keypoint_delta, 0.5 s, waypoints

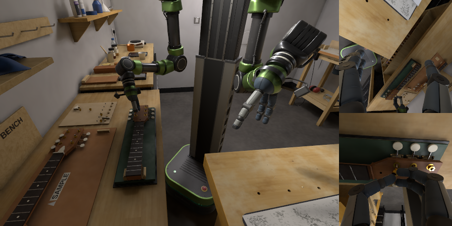R -181 485 739, 13 99 1, -22 2 97, 0, tips 0 -8 129, 12 11 132, -12 7 130. L 226 283 378, -24 96 -17, -78 -29 -56, 126, tips 0 75 145, 12 -74 147, -12 -74 147. Base. Camera 557, -1 56 83, 100 2 0

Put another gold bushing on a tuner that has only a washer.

R502504500t500502499i500498499m500500500 L501500500 B500500500
